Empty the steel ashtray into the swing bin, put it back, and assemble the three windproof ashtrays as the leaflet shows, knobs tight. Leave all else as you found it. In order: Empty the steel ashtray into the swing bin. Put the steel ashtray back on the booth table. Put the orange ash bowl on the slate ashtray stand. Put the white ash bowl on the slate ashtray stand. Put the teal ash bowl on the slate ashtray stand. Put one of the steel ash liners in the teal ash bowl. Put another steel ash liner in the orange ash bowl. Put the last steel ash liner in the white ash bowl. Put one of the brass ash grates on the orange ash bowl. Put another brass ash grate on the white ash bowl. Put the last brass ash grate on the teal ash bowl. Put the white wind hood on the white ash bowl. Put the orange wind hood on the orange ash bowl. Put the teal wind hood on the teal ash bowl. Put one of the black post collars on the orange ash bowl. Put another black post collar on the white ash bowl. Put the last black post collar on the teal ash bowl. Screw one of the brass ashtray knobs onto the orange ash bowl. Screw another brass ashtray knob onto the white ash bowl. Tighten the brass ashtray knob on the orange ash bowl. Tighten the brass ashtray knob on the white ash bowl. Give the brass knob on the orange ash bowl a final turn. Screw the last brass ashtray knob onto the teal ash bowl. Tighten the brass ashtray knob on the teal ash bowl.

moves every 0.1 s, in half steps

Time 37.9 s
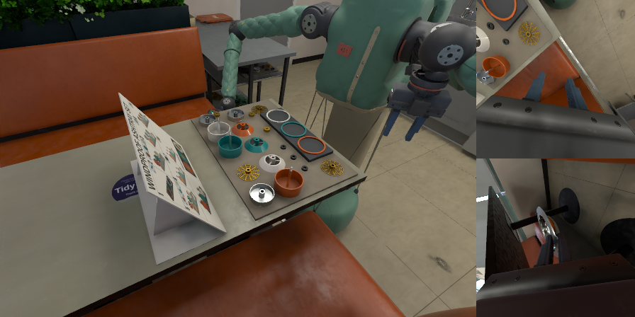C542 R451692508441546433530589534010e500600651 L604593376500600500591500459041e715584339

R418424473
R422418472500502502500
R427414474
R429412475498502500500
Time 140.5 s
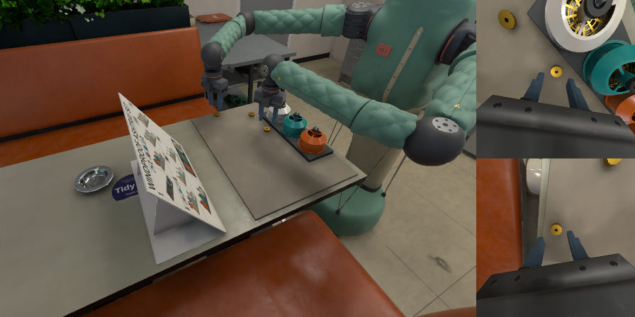C542 R476634482500600500577499436044e512578604 L530635454500600500588500453044e619586364

L506558501
L502538500
L504522501
L504508499
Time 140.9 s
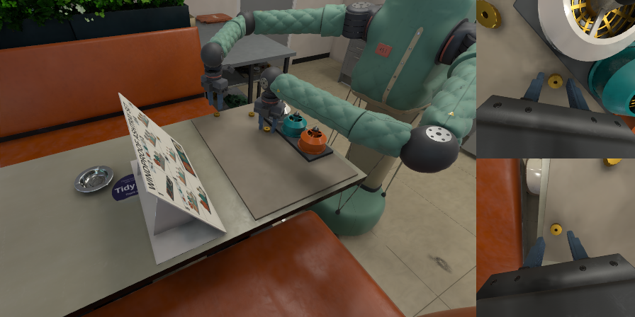C542 R476634482500600500577499436044e512578604 L530645454500600500588500453044e620592365

L502500500
L502498500500498500460
L502498500500498500460
L502496500500500500460
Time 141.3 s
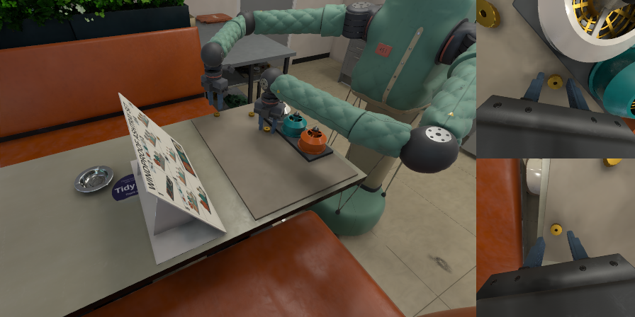C542 R476634482500600500577499436044e512578604 L531646454500600500589500454038e620592365

L502496500500500500462
hold
hold
L504494499
L504482499e491490506
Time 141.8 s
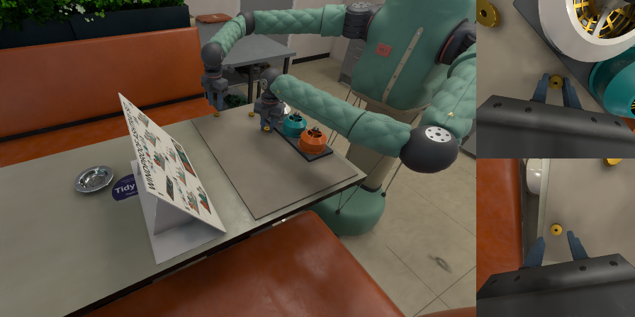C542 R476634482500600500577499436044e512578604 L530646454500600500589500454027e620592365

L504464499500498500500
L511438494500490500500
L524420486500480500500
L540418475500474500500
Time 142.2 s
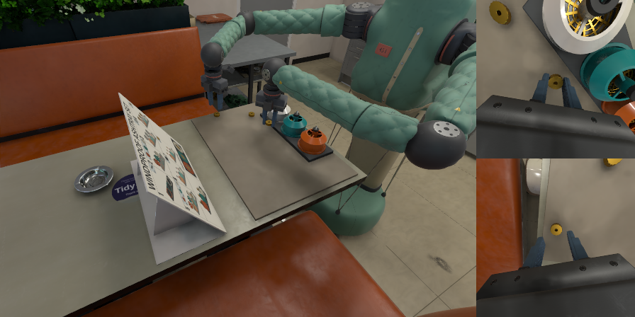C542 R476634482500600500577499436044e512578604 L532637453500600500591500459027e621586362

L555422467500474500500
L566432457500472500500e546472460
L571442454500472500500e552474459
L575448449500472500500e562478455
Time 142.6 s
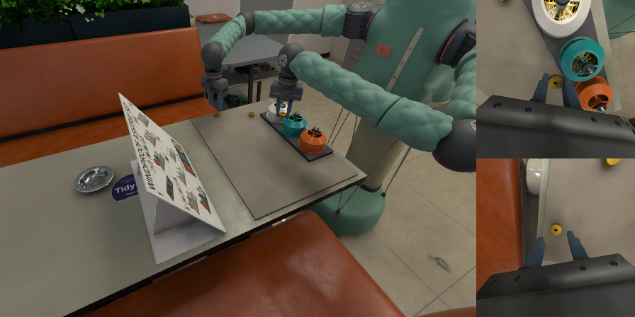C542 R476634482500600500577500436044e512578604 L544621445500600500598500479026e631580353

L579452448500474498500
L579460448500474498500
L581462448500472498500
L571470454500476500500
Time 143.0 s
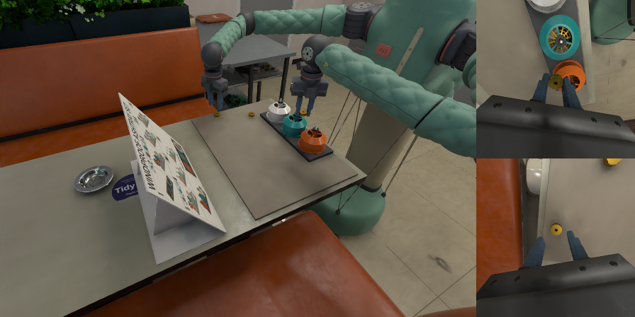C542 R476634482500600500577499436044e512578604 L560613433500600500600500499026e646576343

L557478464500482500500
L544484472500486500500
L535486478500488498500
L522492488
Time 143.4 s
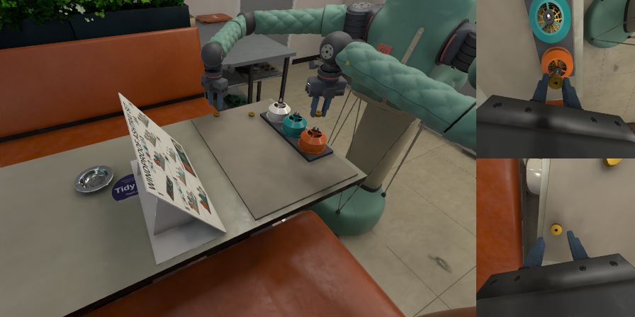C542 R476634482500600500577499436044e512578604 L569609427500600500599500510026e656575338

L509496494500498500500
hold
hold
hold
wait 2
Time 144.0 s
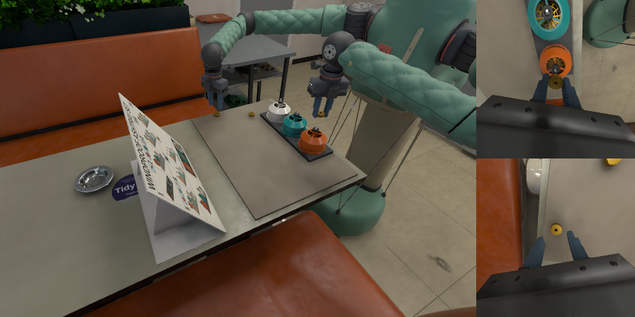C542 R476634482500600500577499436044e512578604 L570609426500600500599500511026e657575338

R506526499 L502520502
R508554499 L502542502
R506558499 L502548502
R502540500 L502534500
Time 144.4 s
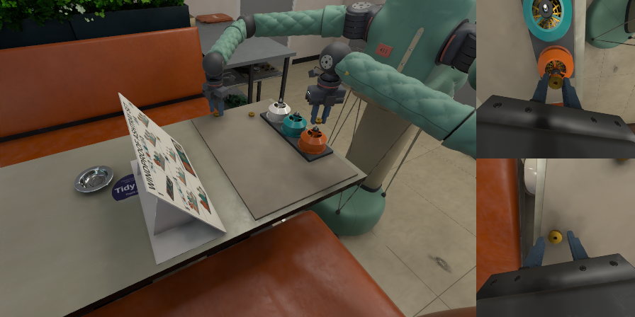C542 R476643482500600500577500436044e512582604 L570617426500600500599500511026e658579338

R502520502 L504522499
R504508501500500502460 L504514499e498508502
R502498502500500502460 L504512501e496504503
R502496500500500500460 L502510502
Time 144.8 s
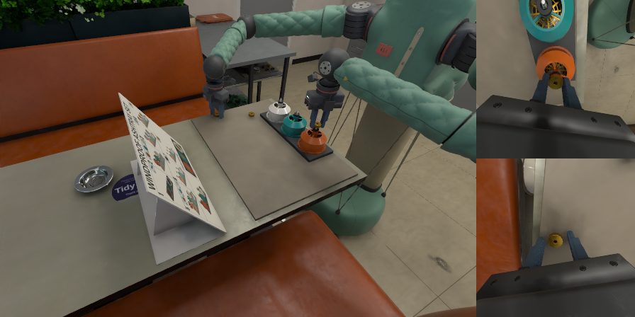C542 R477646482500600500577500436044e512583604 L570621426500600500599500511026e658580338

R502498500 L502506500
hold
hold
R502496500500500500464
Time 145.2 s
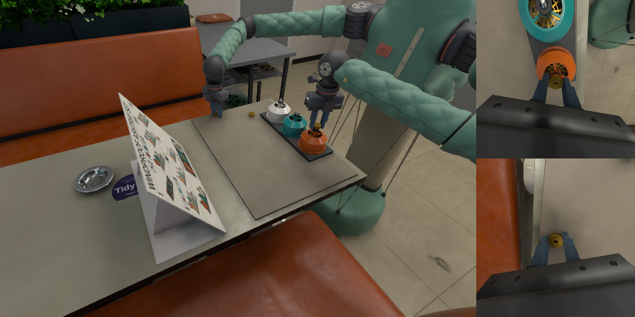C542 R477646482500600500577500436027e512583604 L570621426500600500599500511026e658581338

hold
hold
R502480500500498502500 L502500500500528500500
R506466499500494502500 L502500500500558500500
R516460499500484500500 L502500500500586500500
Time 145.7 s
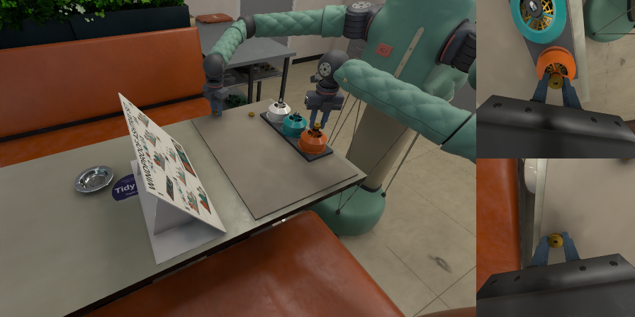C542 R477643482500600500578500437027e512582604 L570621426500600500600500492026e658581338

R528466497502472500500e497490492 L502500500500606500500
R536470498502464500500e497490492 L502500502500616500500
R540472497500460500500e497492492 L502500502500618500500
R542472497500462498500e497494492 L504500501500616500500
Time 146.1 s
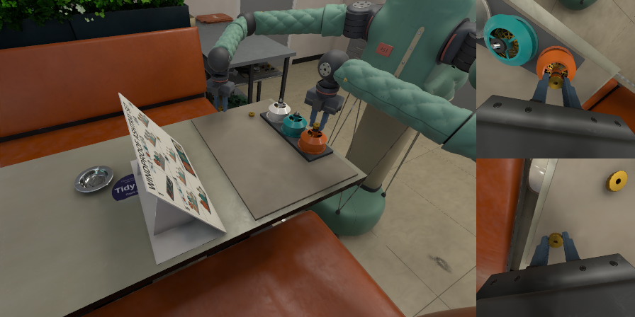C542 R482638482500600500589500454027e512579605 L570621426500600500572500431026e658579338

R542472497500460500500 L504500499500618500500
R544474497500460500500 L504500499500618500500
R544476497500460500500 L504500499500616500500e494498503
R544476495500462500500 L504500499500618500500
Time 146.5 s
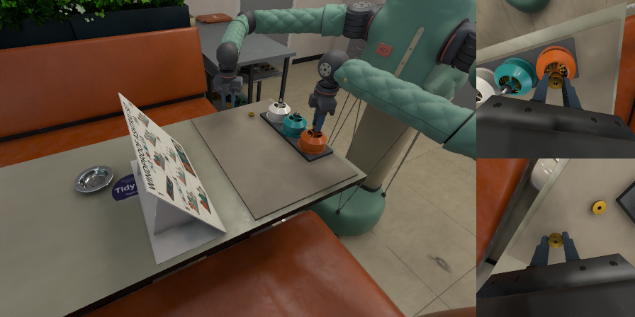C542 R491633481500600500599500484027e512578606 L570621426500600500488500401026e659578338

R544476497500460500500 L504500499500618500500
R546476496500460500500 L502500500500618500500e496500501
R544476497500462498500 L502500500500616500500
R546476496502462498500 L502500500500618500500
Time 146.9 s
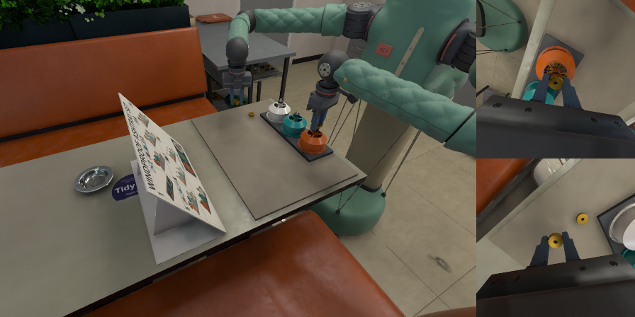C542 R499629480500600500600500509027e512577606 L570621426500600500425500434026e659577338

R544478497502460500500e496492487 L504500499500618500500e496500501
R546478496500460500500 L504500499500618500500
R544478497500462500500 L504500499500616500500e496494501
R544478497500462500500 L502502500500614500500
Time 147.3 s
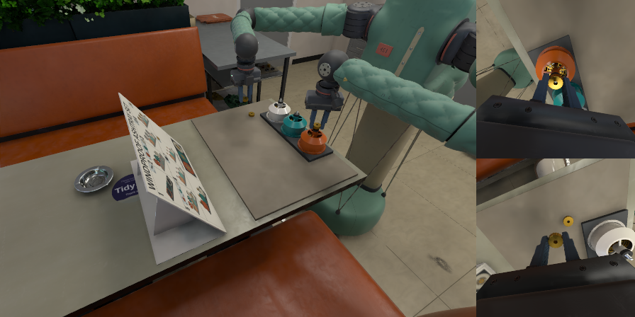C542 R509624479500600500592500540027e512575605 L570622426500600500402500522026e658576337

R544478497500460500500 L502502500500616500500
R544478497500462500500 L502502500500616500500
R544480497500462500500 L502502500502616500500e498500500
R546480496500460500500 L502502500502618500500
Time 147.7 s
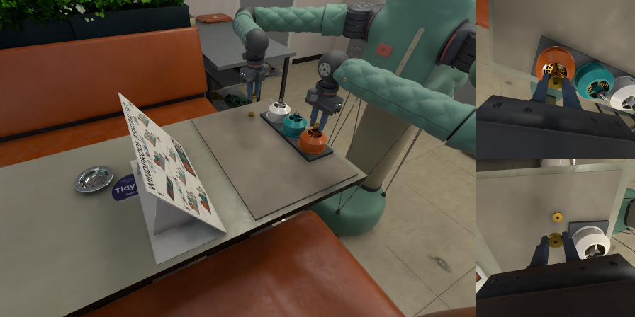C542 R516621478500600500579500561027e512574604 L570622426500600500441500581026e658575337

R546478496500460500500e495492481 L502502500500618502500
R546478496500462498500e495490481 L504502499500616502500
R544478497500462498500 L504502499502612500500
R544480497500462500500 L502502502500596500500
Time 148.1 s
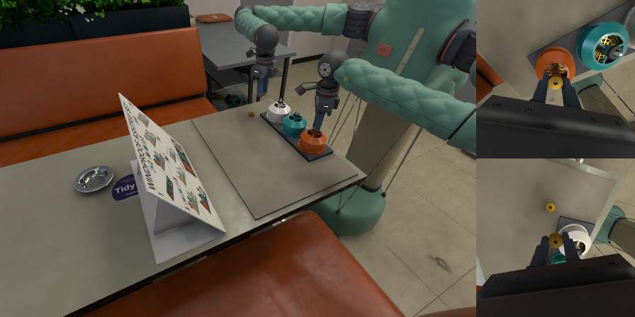C542 R526617477500600500556500583027e511572602 L570622426500600500530500595026e658574337

R546480496500460500500 L502502502500574500511e496498501
R546480496500460500500 L504502499502516500500
R546478496500460500500 L504504499502462500500
R544478497500462500500 L504502499500418500500
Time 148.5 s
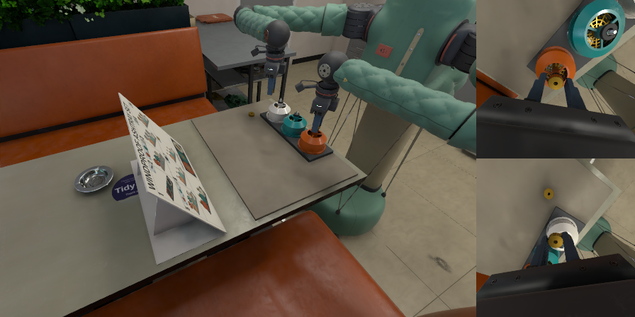C542 R534614477500600500534500594027e510571599 L570622426501600500551499586037e659574337

R544480497500462500500 L502498500498396500500
R540482497500466500500 L502496502500384500500
R532484499500474500500 L502496502500384500500e498504500
R526488498500480500500 L504498499500384500500
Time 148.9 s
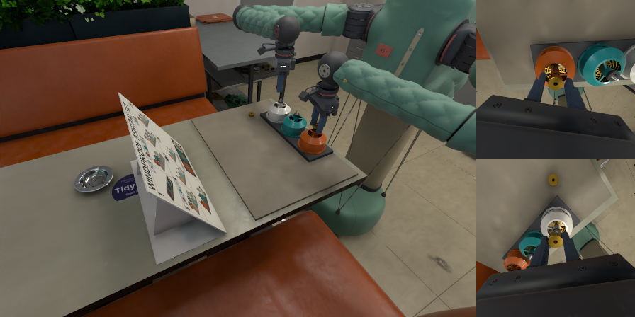C542 R542610476500600500507500600027e509570596 L570622426500600501471500596037e659575337

R522490498500484500500 L504498499498384500500
R514494500500490500500 L504500499500382500500
L502496500500386500500
L502496500500386500500e496506503
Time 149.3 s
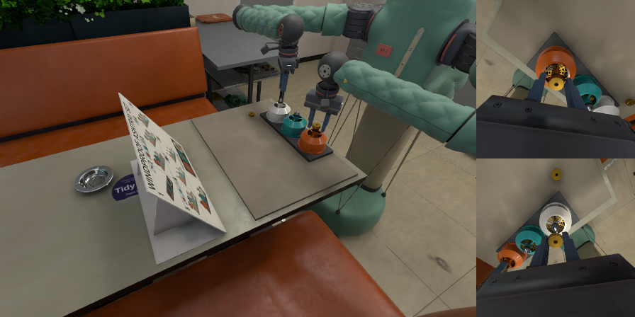C542 R545609476500600500499500600027e509570595 L570623426500600500410500544037e659577337

L502496500500384500500
L502498500500384500500
L504498499500392500500
L504498499500430500500
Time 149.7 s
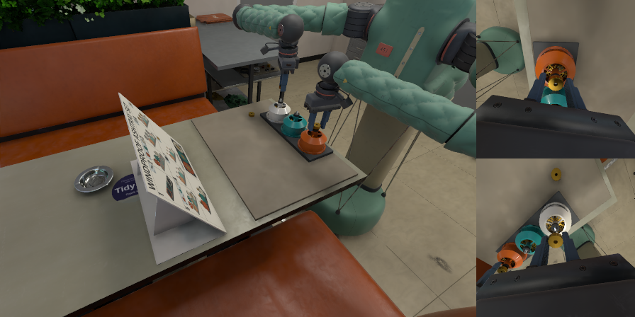C542 R545609476500600500500500600027e509569595 L570622426500600500406500466037e659578338

Le498500500
L502498502
hold
hold
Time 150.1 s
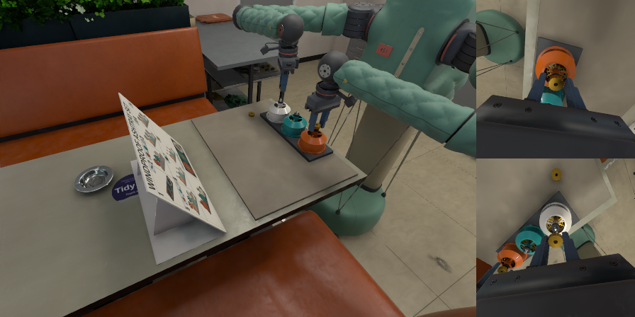C542 R545609476500600500500500600027e509570595 L570622426500600500411500454037e659577338

L504498499500500500500
R504510499 L504498499500476500500
R504534499 L502498500500432500500
R504548499e501522494 L502496500500398500500
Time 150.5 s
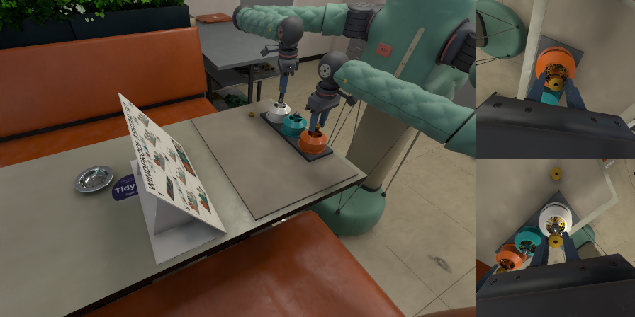C542 R545612476500600500500500600027e509571595 L570622426500600500423500436037e659578338

R504540499 L502498500500386500500
R502526500 L504498499500384500500e495508505
R504518499 L504496499500384500500
R504512499 L504496499500386500500
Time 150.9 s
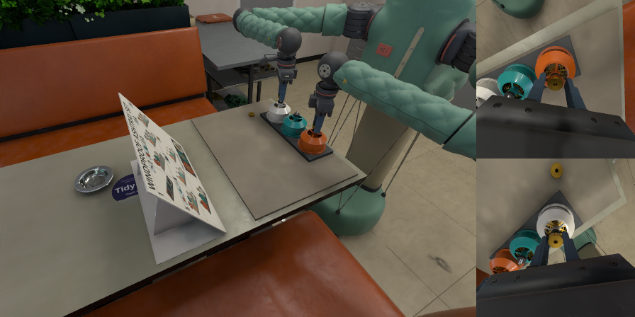C542 R545620476500600500500500600027e509573596 L570622426500600500494500400037e659579338

R504512499 L502498502500384500500e498512500
R502506500 L502498500500410500500
R502502500 L502498500500452500500
R504500499
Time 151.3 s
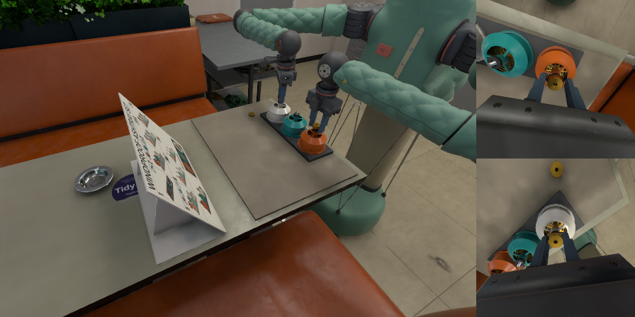C542 R545621476500600500500500600027e509574596 L570622426500600500552500414037e658580338

hold
hold
L502498500500456500500
R504500499500504500500 L502496500500410500500
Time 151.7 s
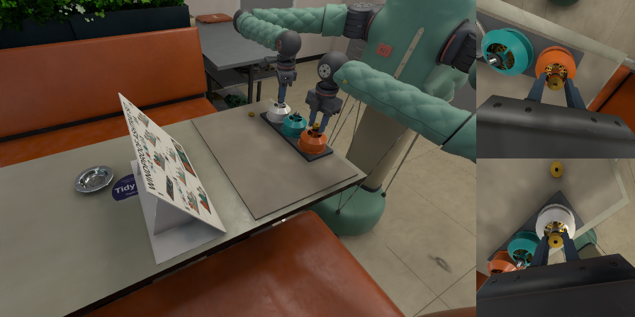C542 R545621476500600500500500600027e509574596 L570622426500600500562500421037e658580338

R504500499500526500500 L504496499500386500500e498510502
R504502499500554500500 L504498499500384500500
R504502499500584500500 L502498500500384500500
R504502499500604500500 L502498502500388500481e496512503
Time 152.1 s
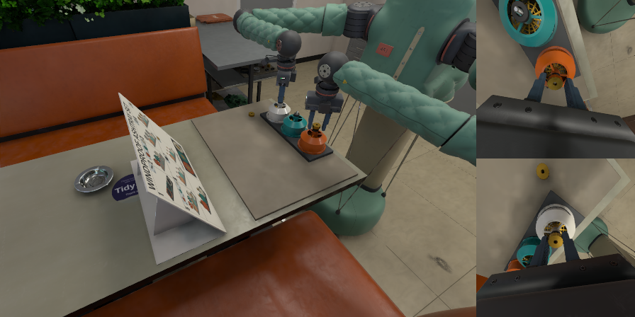C542 R545621476500600500525500597027e509575596 L570622426500600500598500481037e658582338

R504502499502612500500 L502496500500402500500
R504502499500616500500e499508494 L504498499500426500500
R504502499500614500500 L504500499500484500500
R504502499502614500500 L502500500500540500500
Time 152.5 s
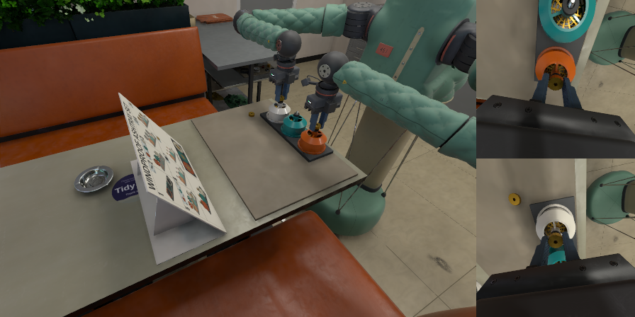C542 R545622476500600500591500542027e509576596 L570622426500600501592499538027e658583338

R504502499502614500500e499506492 L502502500500582500500e496496501
R504502499500614500500 L502502500500606502500
R504502499500614500500 L504502499500614502500
R504502499500616500500e499508494 L502502500500620502500e496496503
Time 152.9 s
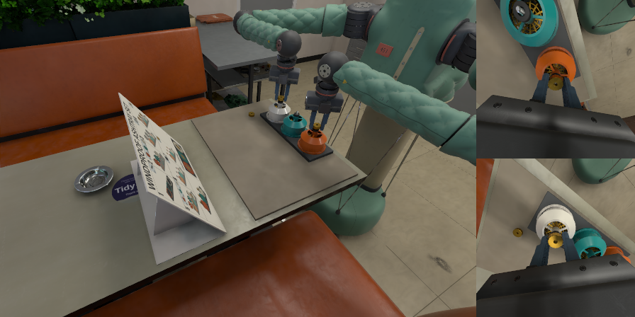C542 R545622476500600500596500474027e509576596 L570622426500600500599500483027e658582338

R504502499500616500500 L502502500500618500500
R504502499500614500500 L502502500500616500500
R504502499500614500500e499506494 L504502499500616500500
R504502499500614500500 L504502499500620500500e498496500
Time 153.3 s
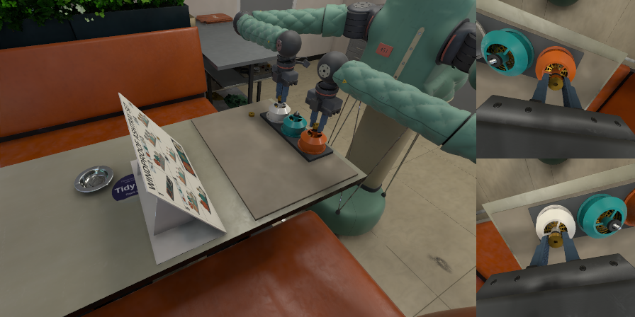C542 R545622476500600500537500407027e509577596 L570622426500600500546500411027e658580338

R504502499500614500500 L504502499500618500500
R504502499500616500500 L502502500502620500500
R504502499500612500500 L502502500502616500500e502498498
R504502499500612500500 L504502499500618500500
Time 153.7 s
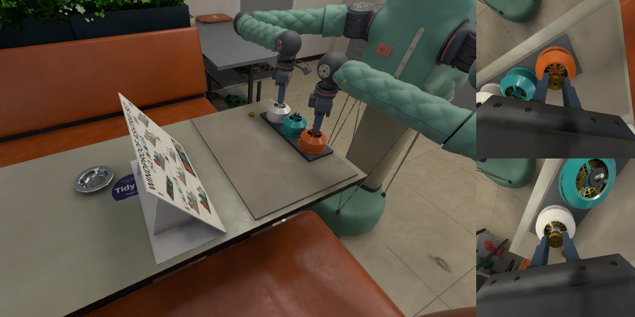C542 R545622476500600500459500409027e509578596 L570622426501600500465500406027e658578338

R504502499500598500500e499506496 L504502499500618502500
R504502499500572500510 L502502500500618500500
R504502499500518500500 L502502500500618500500
R504504499500466500500 L502502502500618500500e496496501
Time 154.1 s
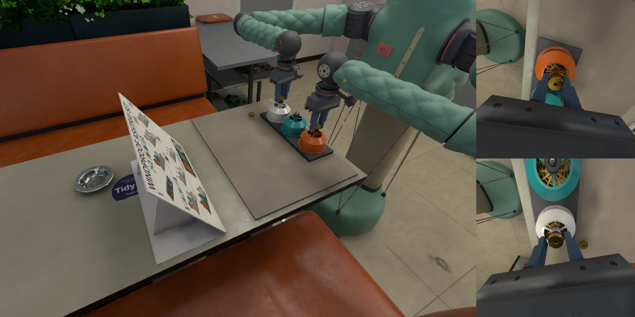C542 R545622476500600500421500439035e509578596 L570623426500600500412500452027e658577338

R502500500500424500500 L504502501502620500500
R502496500500402500500e499498494 L504502499502618500500
R504496499500394500500 L504502499500618500500
R504496499500394500500 L504502499500618500500
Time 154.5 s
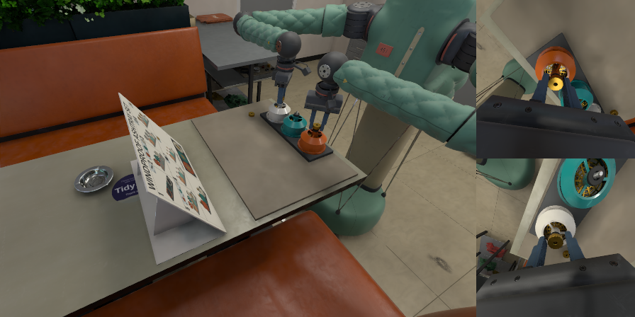C542 R545622476500600500466500406037e509577596 L570623426500600500405500533027e659576337

R504498499500394500500e499500494 L502502500500618500500e496500501
R502496500500392500500 L502502500500618500500
R502496500500390500500 L502502500500618500500
R502498500500390500500 L504502501500618500500e498500500
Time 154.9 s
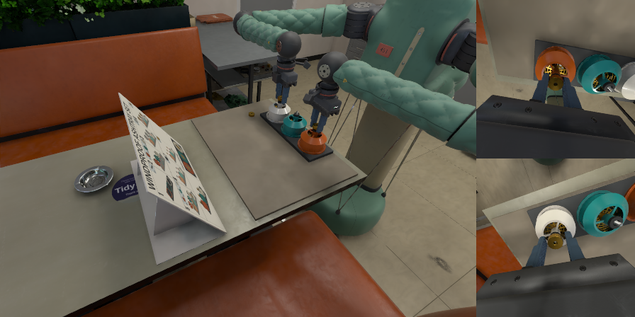C542 R545622476500600500549500413037e509577596 L570623426500600500469500595027e658575337

R502498500500392500500 L504502501500618500500
R502496502500394500500e499494494 L504502499502614500500
R504496501500394500500 L504502499502598500500
R504496499500394500500 L504502501500572500510
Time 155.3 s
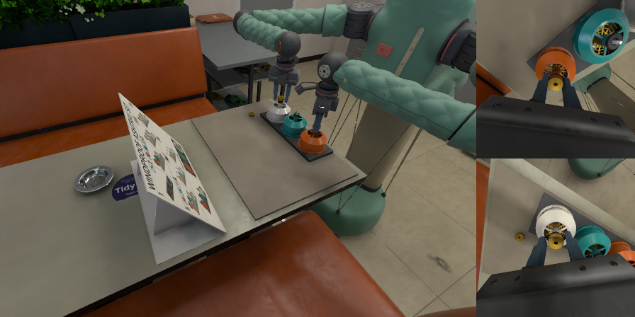C542 R545622476500600500596500472037e509576596 L570623426500600500545500589027e659574337

R504498499500392500500 L502500502500518500500e494502503
R502498500500392500500 L502500502502464500500
R502498500500392500500 L502496500502420500500
R504498499500394500500e499500492 L504496499500398500500e500506498
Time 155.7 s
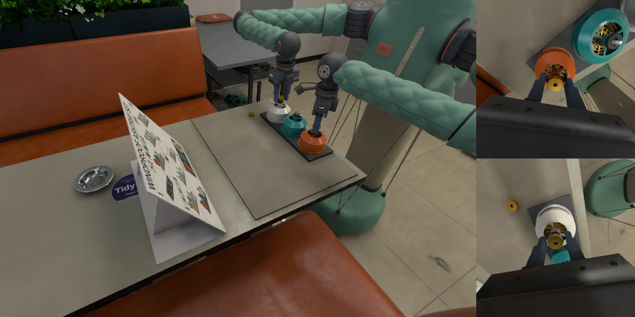C542 R545623476501600500588499547037e509576596 L570623426500600500530499595037e659574337

R504496499500394500500 L504494499500388500500
R504496499500394500500 L504496501500386500500
R504496499500392500500e497500496 L502496500500386500500
R502498500500390500500 L502500500500384500500
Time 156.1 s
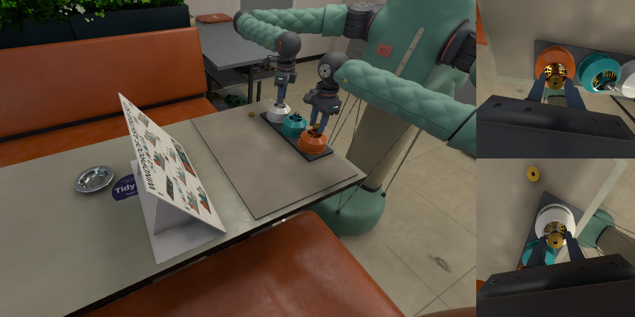C542 R545622476501600501531499595037e509575596 L570622426500600501452500588037e659575337

R502498500500390500500 L502498500500384500500e496508503
R504498499498394500481 L504498501500384500500
R504496499498408500500 L502496500500384500500e494502503
R502498502500428500500 L504498499500390498500
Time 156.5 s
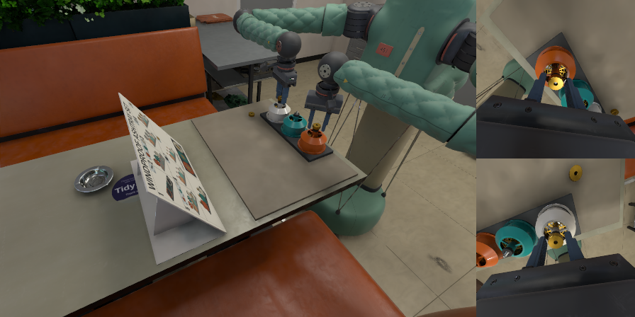C542 R545622476500600500459500591027e509575596 L570623426500600501403500524037e659576337

R502496500500460500500e499496492 L502496500500432498500
L502498500500472500500
hold
hold
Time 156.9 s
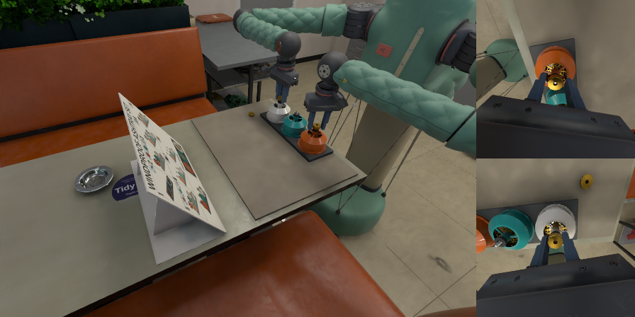C542 R545622476500600500444500583026e509574596 L570623426500600500400500493037e659576337

hold
hold
R504498499500526500500 L504498499500454500500
R504500499500554500500 L504498499500408500500
R504502499500582500500 L504498499500386500500
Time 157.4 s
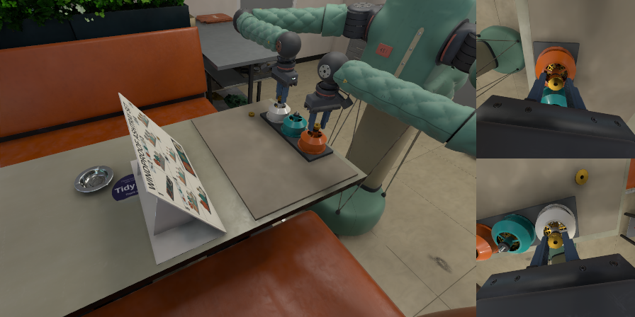C542 R545622476500600500459500591026e509575596 L570623426500600500407500463037e659577337

R502502500502598500500 L502496502500386500500e494504503
R502502500502606500500 L502498502500384500500
R502502500502610500500e499506492 L502498500500384500500
R502502502502610502500 L502498500500384500500
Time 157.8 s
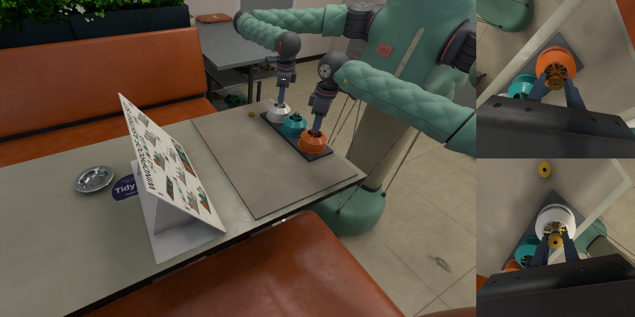C542 R545622476500600500521500598026e509575596 L570623426500600500455500411037e659577338

R502502502502608500500 L502498500500386500500
R504502501502610500500 L504498501500382498500
R504502501502610500500e499506492 L502496500500382500500e496510503
R504502501502610500500 L502496500500384500500
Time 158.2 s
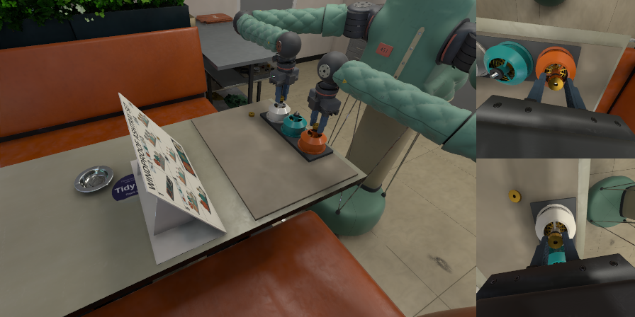C542 R545623476500600500583500556026e509576596 L570623426501600500534500406037e658579338

R504502501502610500500 L504498499500384500500
R504502501502608500500 L504498499500384500500e500510500
R504502499500608500500e499508494 L502498500500386500500
R504502501500610500500 L502496500500384500500
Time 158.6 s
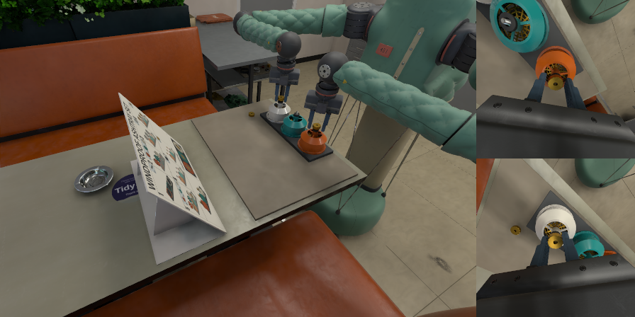C542 R545623476500600500596500472026e509577596 L570623426500600500596500472037e658580338

R504502501500608500500 L502496502500388500481
R504502499502608500500e497506496 L504498501500402500500
R504502499502610500500 L504498499500426500500
R504502499500610500500 L504500499500484500500
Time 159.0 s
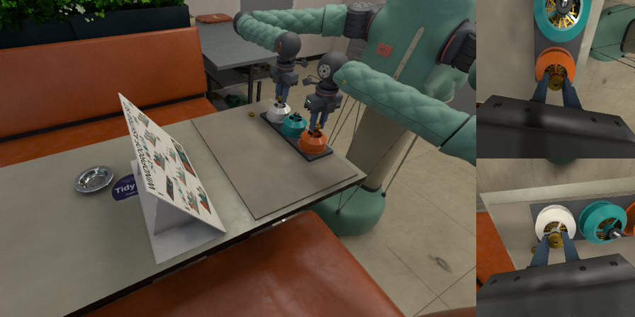C542 R545623476500600500558500418026e509577596 L570623426501600500594499534027e658582338

R504502499500610500500 L502500500500540500500
R504502499500610500500e499508494 L502502500500584502500e496496503
R506502499500608500500 L502502500500606502500
R506502499500608500500 L502502500500614500500
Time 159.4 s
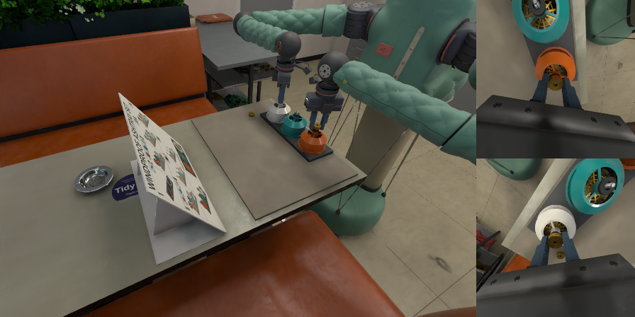C542 R545623476500600500475500403026e509578596 L570623426500600500600500494026e659581338

R504502499500608500500e499510494 L502502500500618500500e494496503
R504502499500590498500 L502502500500618502500
R504502499500568500511 L502502500500620502500
R506500497500516500500 L502502500500618500500e498500500
